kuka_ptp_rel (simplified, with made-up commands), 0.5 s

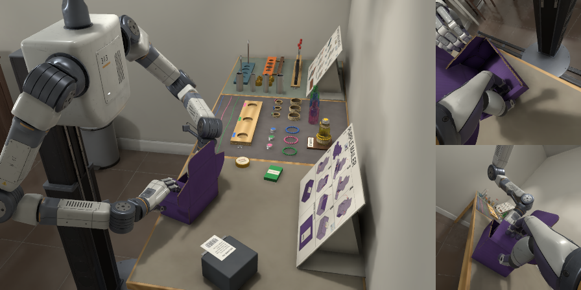R joints -32 21 -8 113 96 -53 -100, 272 -69 911, 27 59 -76, 20 74 64, 50, tips 15 14 125, 21 78 126, 3 79 125, -13 80 122, -28 82 109. L joints 26 34 -63 105 56 -78 -58, 343 107 853, 10 29 -95, 41 86 30, 4, tips 16 -37 123, 20 -56 123, 4 -56 122, -12 -54 120, -27 -60 109. Torso joints 860. Base. Camera 675 -1060 1765, -19 83 -53, 98 20 -3

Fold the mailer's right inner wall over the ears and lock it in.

R: PTP_REL {A1 2.51, A2 -0.28, A3 -5.93, A4 2.19, A5 -18.44, A6 5.11, A7 14.37}
R: GRIP(51.0)
R: SET_middle({middle_x 1.0, middle_y 0.0, middle_z 0.0})
L: PTP_REL {A1 0.00, A2 -0.04, A3 -0.03, A4 0.07, A5 -0.09, A6 -0.05, A7 0.12}
L: GRIP(0.0)
